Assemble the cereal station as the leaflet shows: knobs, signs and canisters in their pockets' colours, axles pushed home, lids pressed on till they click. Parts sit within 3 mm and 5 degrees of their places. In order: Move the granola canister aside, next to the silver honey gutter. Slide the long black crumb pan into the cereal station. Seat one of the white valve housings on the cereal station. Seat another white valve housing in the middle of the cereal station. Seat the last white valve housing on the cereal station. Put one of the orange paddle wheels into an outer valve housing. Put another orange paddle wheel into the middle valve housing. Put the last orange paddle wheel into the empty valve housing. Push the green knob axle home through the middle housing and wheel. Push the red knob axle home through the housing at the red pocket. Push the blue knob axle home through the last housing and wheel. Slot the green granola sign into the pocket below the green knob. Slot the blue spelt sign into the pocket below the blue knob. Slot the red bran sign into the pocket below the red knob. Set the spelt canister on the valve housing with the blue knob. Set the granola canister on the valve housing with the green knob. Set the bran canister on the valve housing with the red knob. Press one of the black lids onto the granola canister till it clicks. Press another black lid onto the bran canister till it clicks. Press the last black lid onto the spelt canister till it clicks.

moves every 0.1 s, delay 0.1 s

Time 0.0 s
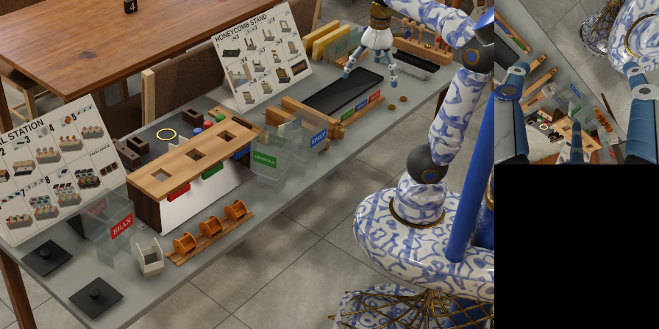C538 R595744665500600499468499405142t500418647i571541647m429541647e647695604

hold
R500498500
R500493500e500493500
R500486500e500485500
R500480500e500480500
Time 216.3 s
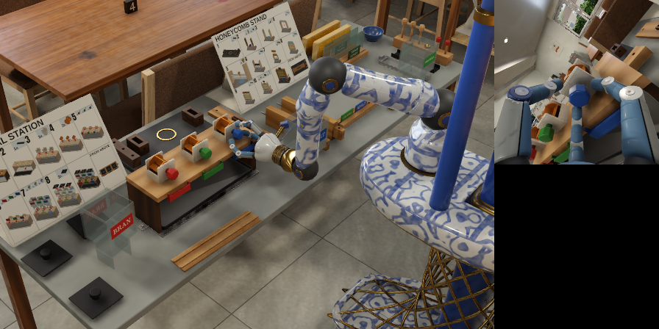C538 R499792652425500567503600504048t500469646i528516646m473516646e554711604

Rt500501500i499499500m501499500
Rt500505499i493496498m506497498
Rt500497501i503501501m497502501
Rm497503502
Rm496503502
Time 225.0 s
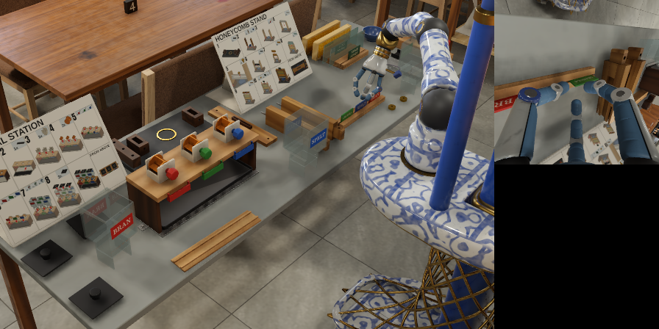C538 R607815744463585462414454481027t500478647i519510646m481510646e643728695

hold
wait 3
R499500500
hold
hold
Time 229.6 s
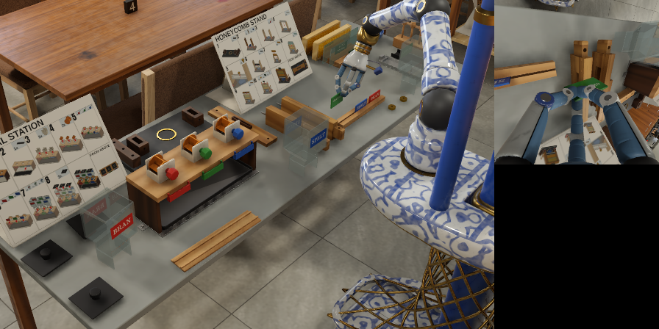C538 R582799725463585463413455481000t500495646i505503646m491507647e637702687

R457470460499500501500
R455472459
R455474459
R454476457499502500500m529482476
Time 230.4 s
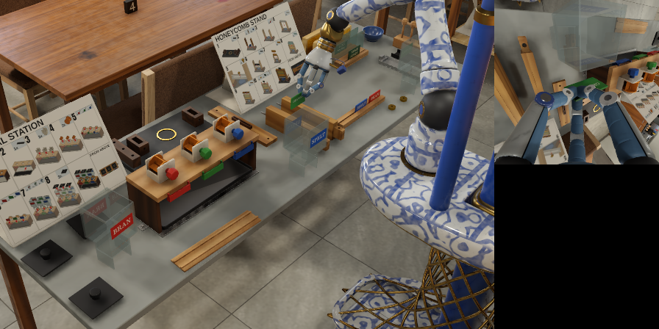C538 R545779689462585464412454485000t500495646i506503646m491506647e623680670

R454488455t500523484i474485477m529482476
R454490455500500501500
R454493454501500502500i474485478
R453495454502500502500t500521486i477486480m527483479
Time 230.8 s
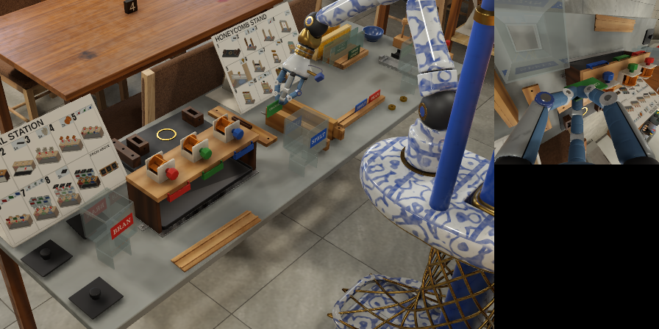C538 R526775669461585464413454485000t500495646i506503646m491506647e613677663

R453497453502500503500t500523485i474485478m529482476
R454499454502500503500
R454501453502500503500
R454503454
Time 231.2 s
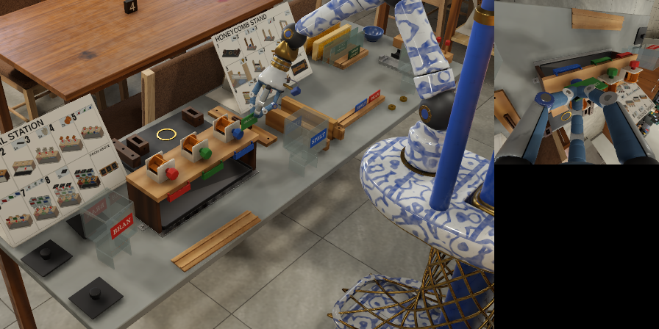C538 R506775649459585467414452484000t500495646i506503646m491506647e600677656

R456505456501500502500
R460508460
R467511467
R476519476
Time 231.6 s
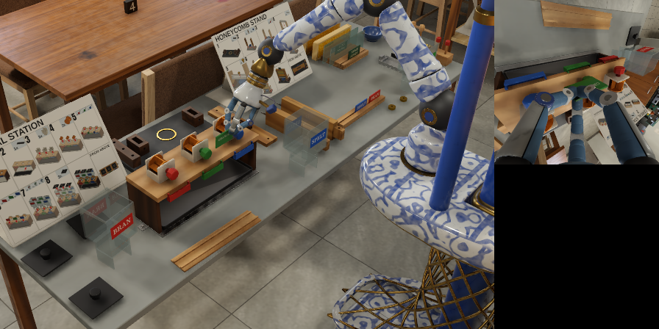C538 R490778631458585467414451483000t500495646i506503646m491507647e586682650

R484526485
R492527493
R497522498
R500512500t500521486i477487480m527483479
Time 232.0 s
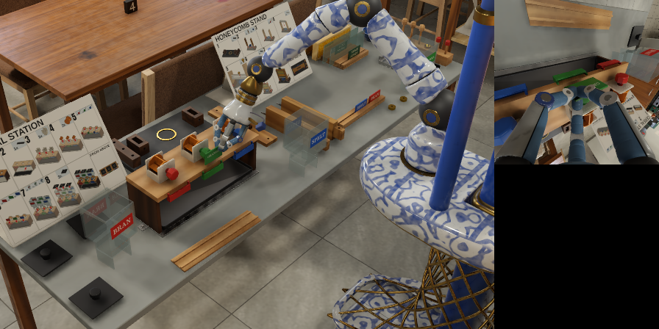C538 R486788627458585467415451483000t500495646i506503646m491507647e579688650

Rt500517490i481489486m522486485
hold
hold
hold
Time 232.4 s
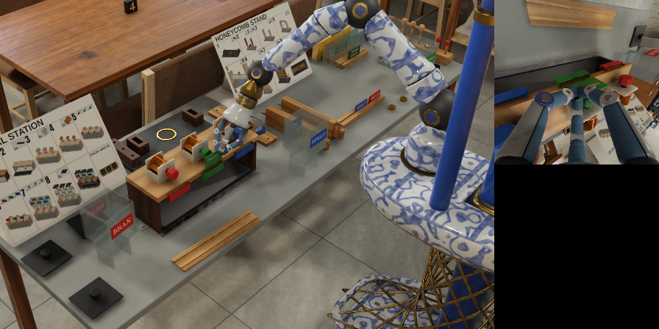C538 R486790627457584468415451483000t500495647i506503646m491507647e579688650

R500499500498501497500
R499498500496502494500
hold
R500499500
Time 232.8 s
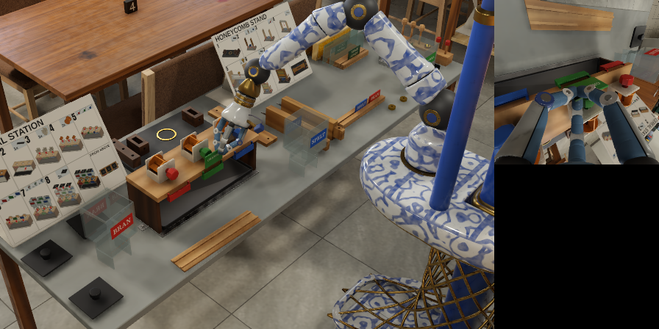C538 R486789627461585465412455486000t500495647i506503646m491507647e578689650

hold
hold
R500500500
R500501500500500503500
R501503499501499506500
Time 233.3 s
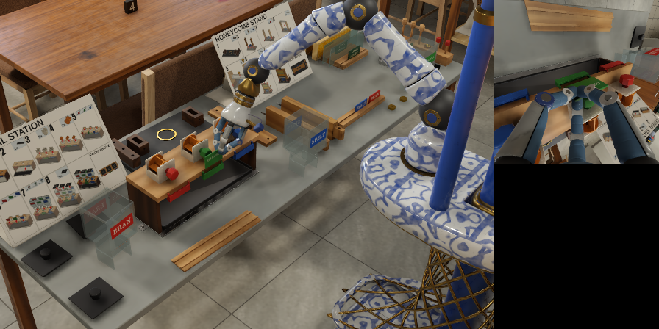C538 R486789627461585465412454486000t500495647i506503646m491507647e578689650

R502503500502499507500
R501503499502499508500
R501503500502500508500
R501503499502500508500
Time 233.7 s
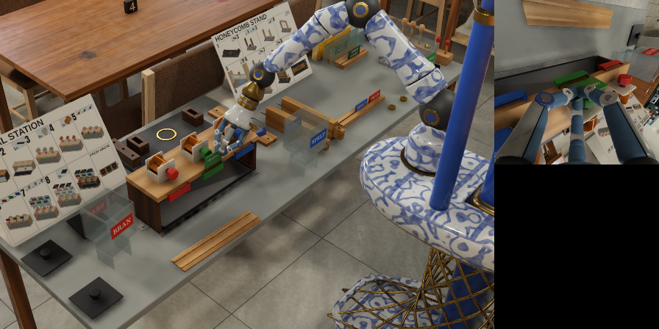C538 R486791627452581467418445484000t500495647i506503646m491507647e581689654

R501504500499499506500
R501505503497499505500
R500505504497500503500
R499505502
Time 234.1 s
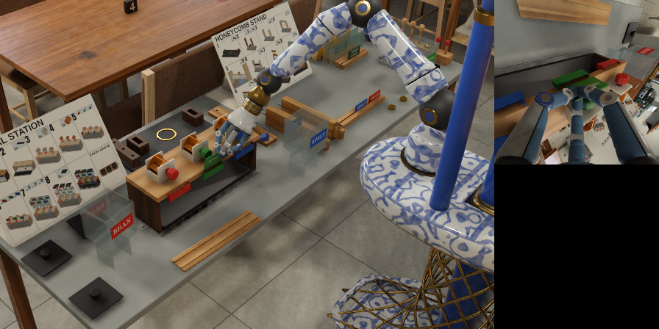C538 R486792627446577466423439485000t500495647i506503646m491507647e583693660

R499505500
R500504501
R501503502
R501503502m522486484
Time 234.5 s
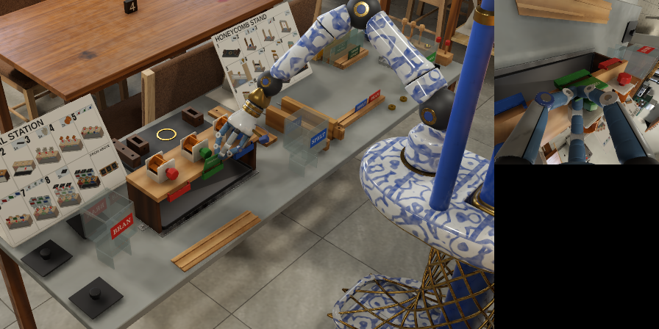C538 R486794628446576465423438485000t500495647i506503646m491507647e582695661

R500503501500500499500
R499503501500500497500
R498503501499500494500
R497504501498500492500
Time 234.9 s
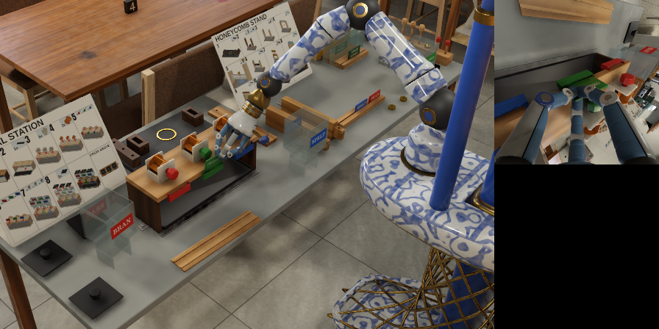C538 R486796628448578465421441485000t500495647i506503646m491507647e580695660

R496504501497500491500
R496504501498500492500
R497502500499500495500
hold
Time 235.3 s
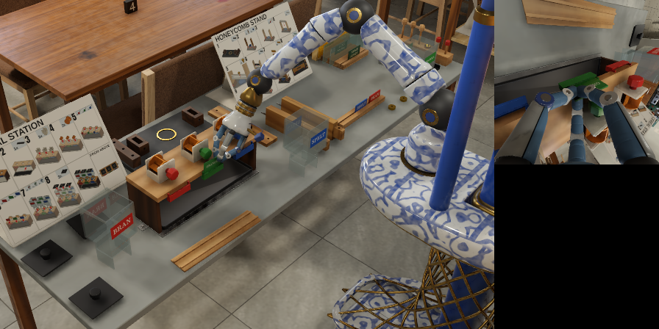C538 R484797628457582462415450487000t500494647i506503646m491507647e576696656

Rt500519488i479488483m524484482
Rt500521486i476487480m527483479
Rt500517489i480489485m522486484
Rt500506497i493496496m508495496
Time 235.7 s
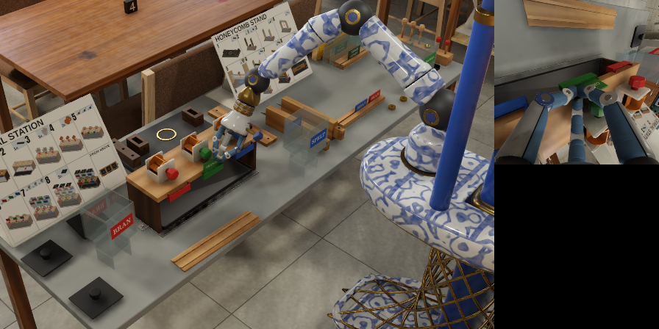C538 R484797628458582462414450487000t500495647i506503646m491507647e576696656

Rt500499500i501500500m499500500
Rt500499500i501501500m499501500
Rt500498500i501501500m498501500
Rt500498500i501501500m498501500
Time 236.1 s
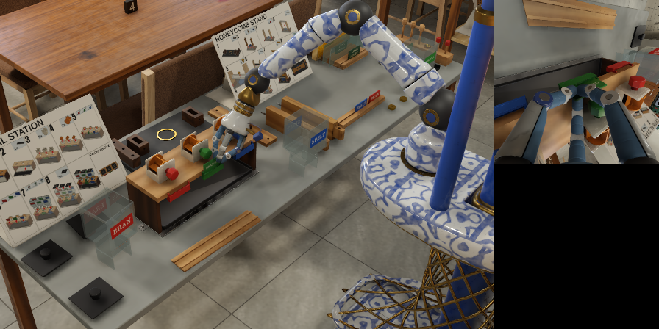C538 R484797628458582462414450487004t500492647i508504646m490508647e576696656

Rt500493500i504503500m495502500
Rt500489499i508506500m491503500
Rt500490499i508506500m490503500
Rt500496499i504503500
